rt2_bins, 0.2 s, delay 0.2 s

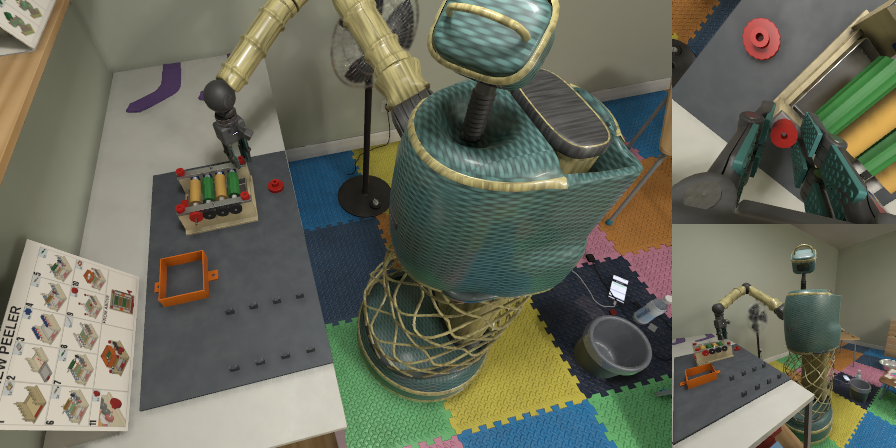R 589 -402 131, 0 1 -100, 86 51 0, 30. Base. Camera 434 569 1012, -9 -58 -81, -98 20 -4

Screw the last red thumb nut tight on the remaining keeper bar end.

0 128 128 128 127 129 47 255 128 128 128
